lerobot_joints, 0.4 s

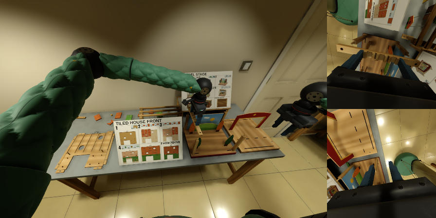R joints 88 107 -88 129 -90 89 112, 435 -623 291, 0 0 -100, -100 0 0, 40. L joints 99 4 -103 102 -84 76 6, 599 -248 250, 0 1 -100, 100 0 0, 97. Torso joints 761. Base. Camera 144 -18 725, 76 -6 -65, -9 -100 -1
{"right_j1.pos": 87.6, "right_j2.pos": 106.7, "right_j3.pos": -88.0, "right_j4.pos": 129.2, "right_j5.pos": -90.1, "right_j6.pos": 89.0, "right_j7.pos": 112.4, "right_grip.pos": 36, "left_j1.pos": 98.8, "left_j2.pos": 4.2, "left_j3.pos": -103.3, "left_j4.pos": 102.1, "left_j5.pos": -84.0, "left_j6.pos": 75.9, "left_j7.pos": 6.3, "left_grip.pos": 88, "t1.pos": 760.8, "forward.pos": 0.0, "left.pos": 0.0, "turn_left.pos": 0.0}

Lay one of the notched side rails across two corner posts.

{"right_j1.pos": 87.6, "right_j2.pos": 106.8, "right_j3.pos": -88.1, "right_j4.pos": 129.2, "right_j5.pos": -90.1, "right_j6.pos": 88.9, "right_j7.pos": 112.3, "right_grip.pos": 36, "left_j1.pos": 97.0, "left_j2.pos": 3.8, "left_j3.pos": -104.8, "left_j4.pos": 101.8, "left_j5.pos": -86.3, "left_j6.pos": 74.4, "left_j7.pos": 6.8, "left_grip.pos": 79, "t1.pos": 761.0, "forward.pos": 0.0, "left.pos": 0.0, "turn_left.pos": 0.0}
